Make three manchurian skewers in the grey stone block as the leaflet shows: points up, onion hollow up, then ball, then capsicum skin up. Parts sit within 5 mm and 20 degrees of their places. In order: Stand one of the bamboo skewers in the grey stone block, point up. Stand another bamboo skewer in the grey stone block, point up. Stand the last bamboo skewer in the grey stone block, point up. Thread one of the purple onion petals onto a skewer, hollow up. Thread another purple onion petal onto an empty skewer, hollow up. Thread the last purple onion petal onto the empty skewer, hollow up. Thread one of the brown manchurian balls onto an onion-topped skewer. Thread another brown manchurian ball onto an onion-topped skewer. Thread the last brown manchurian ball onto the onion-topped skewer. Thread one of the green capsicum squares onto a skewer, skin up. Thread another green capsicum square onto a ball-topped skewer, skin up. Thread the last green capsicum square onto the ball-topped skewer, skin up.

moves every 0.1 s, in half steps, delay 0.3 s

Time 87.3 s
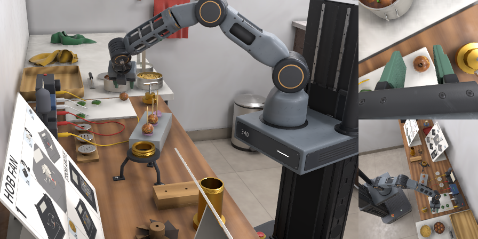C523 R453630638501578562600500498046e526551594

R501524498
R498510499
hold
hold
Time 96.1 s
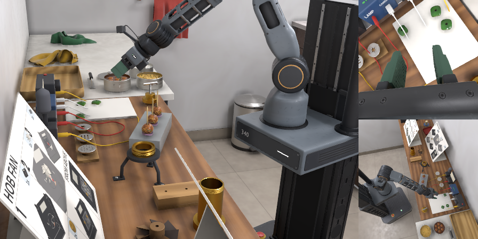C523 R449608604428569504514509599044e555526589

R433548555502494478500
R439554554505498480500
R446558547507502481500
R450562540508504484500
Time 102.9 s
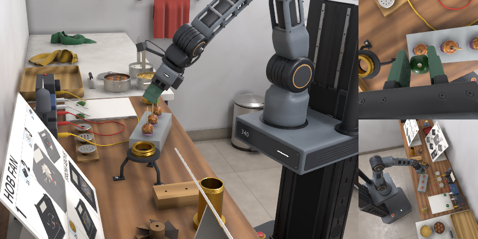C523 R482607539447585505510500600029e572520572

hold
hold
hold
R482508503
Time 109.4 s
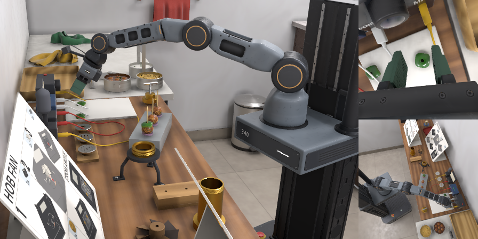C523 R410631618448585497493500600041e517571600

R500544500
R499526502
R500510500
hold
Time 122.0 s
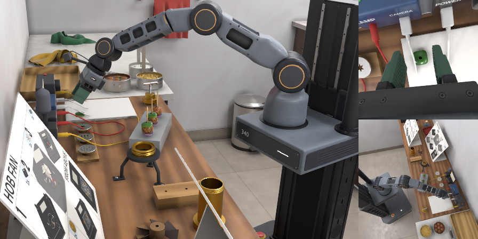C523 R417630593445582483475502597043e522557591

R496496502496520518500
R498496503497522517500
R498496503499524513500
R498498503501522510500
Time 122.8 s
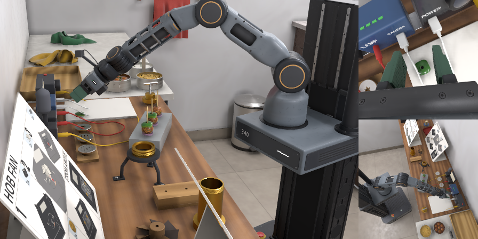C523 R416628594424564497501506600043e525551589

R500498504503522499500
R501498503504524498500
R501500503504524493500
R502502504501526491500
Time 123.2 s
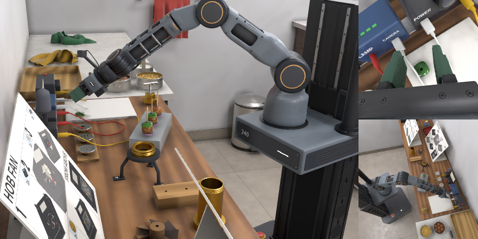C523 R415628595422562511516504599043e526550587

R501502505499526490500
R502502504497526489500
R502502504497526486500
R504502505495524485500
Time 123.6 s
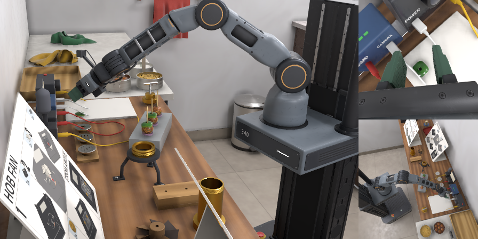C523 R416628596429566525534500594043e525551584

R505502503492522486500
R504504500491522485500
R504502500488522486500
R503504502488522486500
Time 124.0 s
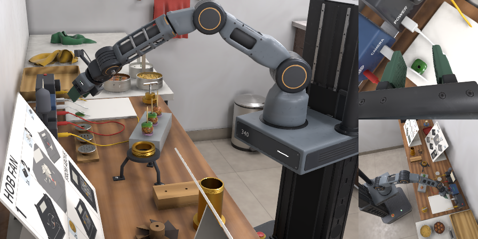C523 R417628597441573535550499587043e523554582

R503502502488522488500
R504504500488522488500
R504502500489524491500
R503504502491524492500
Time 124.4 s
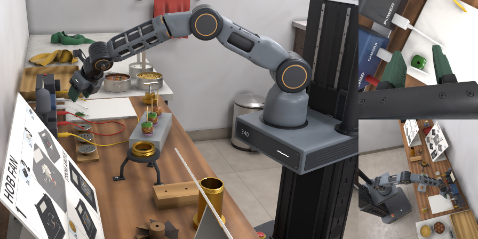C523 R418629597455581537563500578043e520559581

R502504504493526493500
R503504502494526494500
R503504502496526495500
R503504502497524498500
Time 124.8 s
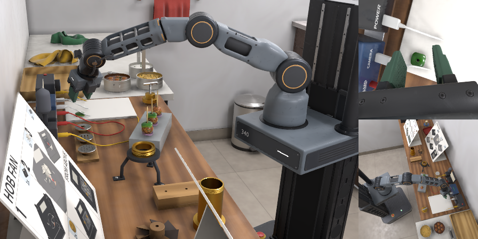C523 R418630597467587537575500566043e518564581

R502504504498522499500
R502502501498520499500
hold
R500500500500504500500
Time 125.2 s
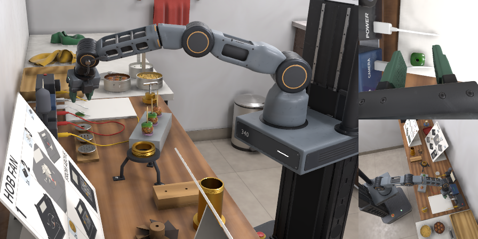C523 R419630598476589540586500551043e515572581

hold
hold
R495512497505496503497
R491526492509492505500
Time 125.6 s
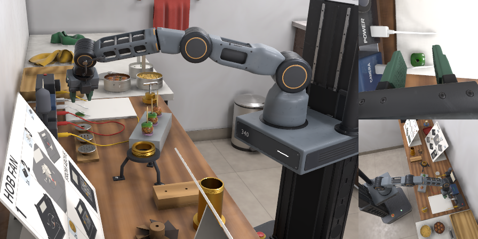C523 R419630598479589541589500545043e514576580

R489538491509492505500
R490542494507496504500
R495542497
R497534498502498501500
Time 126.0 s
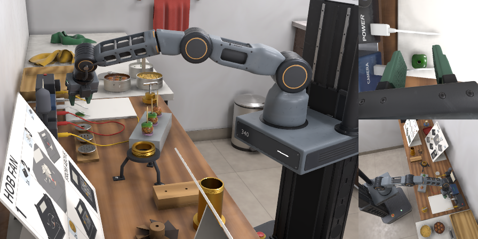C523 R418634597476587544588500548040e514576579

R501520498
R500508500
hold
R500502500
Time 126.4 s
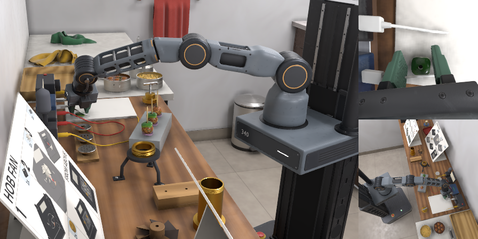C523 R417642597474585546587500549040e513580579

R500502500500500500497
hold
hold
hold
R500502500500500500497
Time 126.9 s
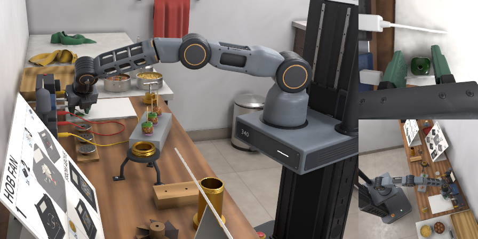C523 R417642597474585546587500549040e513581578

hold
R500502500500500500497
hold
R498502499500500500497
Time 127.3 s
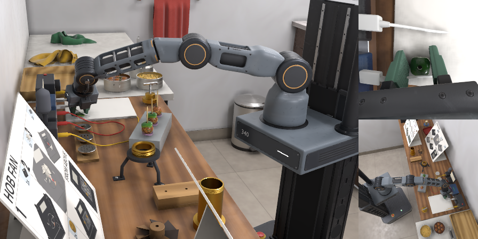C523 R417642597474585546587500549035e513580578

hold
R499502502
R500498507500500500497
R502494515
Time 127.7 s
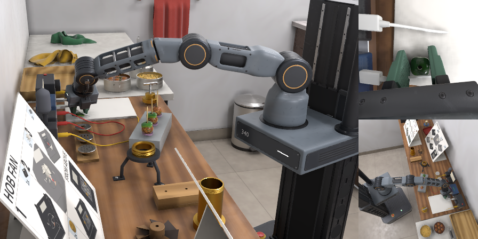C523 R417642596474585546587500549031e513581578

R507478516
R510460511
R512444503499498502500
R517436499500496500500
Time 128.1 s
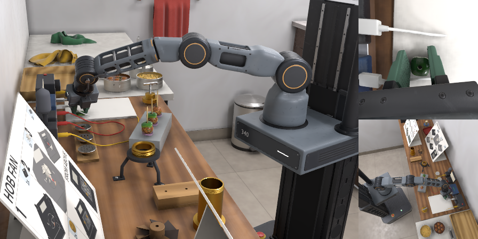C523 R418641598475585546587499549030e513580579

R527420493500492500500
R536408487500488500500
R549406481500482500500
R563416477500478500500
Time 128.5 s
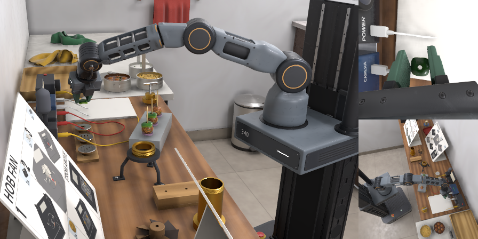C523 R421629599473585545586500551030e516569580

R578432472500474500500
R590446468499470497500
R597466463499466497500
R602484464499466497500
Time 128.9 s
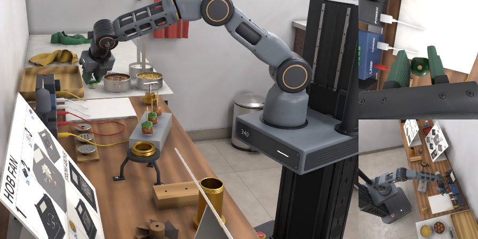C523 R432611595466585541578501563030e528548579

R605496463499464497500
R606500461499464497500
R606502461499464497500
R603504462500464500500
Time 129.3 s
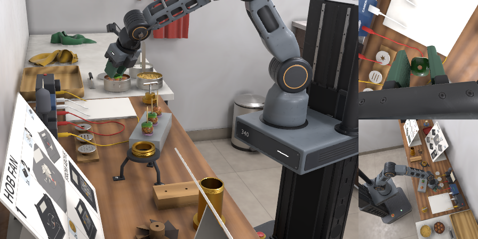C523 R452605588458585532561500579030e548529579

R595508464500466500500
R586512466500468500500
R569512472500472500500
R553512478500478500500
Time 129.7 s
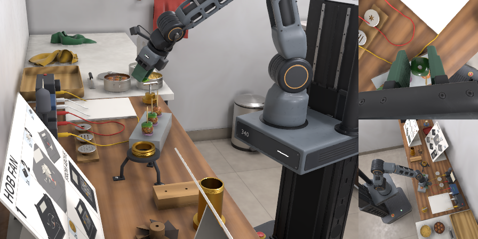C523 R474605580451585520538500592030e568520579

R528508489501488498500
hold
R498502499
hold
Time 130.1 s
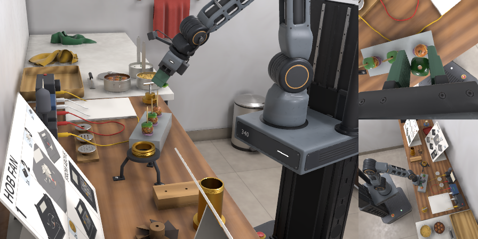C523 R488607575448585511521500598030e582517581

hold
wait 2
R482506503500494500500
R465512507500490500500
R468516506500488500500
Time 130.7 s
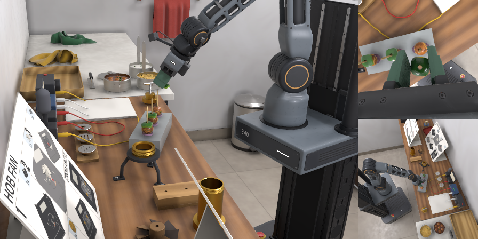C523 R488608575449585511521500598030e583517581

R487514502500488500500
R498516499500488500500
R498528499500490500500
R496546500500492500500
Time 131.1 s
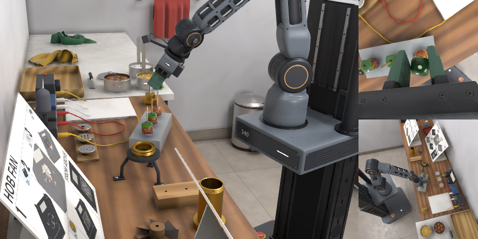C523 R483610576449585508515500599030e577518580

R494560499
R496558500
R498546499
R501524498
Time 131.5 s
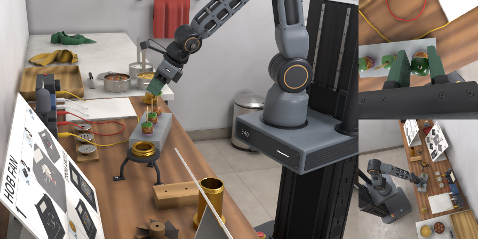C523 R482616576448585504508500600030e573519580

hold
R500500500
hold
R500500500500500500530
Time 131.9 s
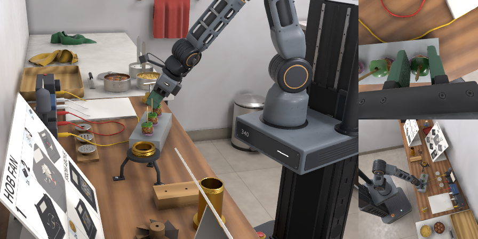C523 R482625575448585504507500600030e566521580

hold
hold
hold
hold
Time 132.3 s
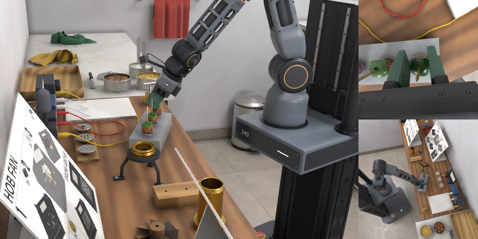C523 R482625575448585504507500600031e566521580

hold
R500496500
R503476502500504500500
R511454502500510500500
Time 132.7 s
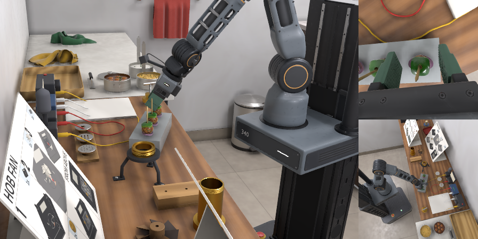C523 R482625575448585504507500600060e566521580

R519436500500514500500
R526428500500516500500
R533424499500520500500
R538426500500520500500
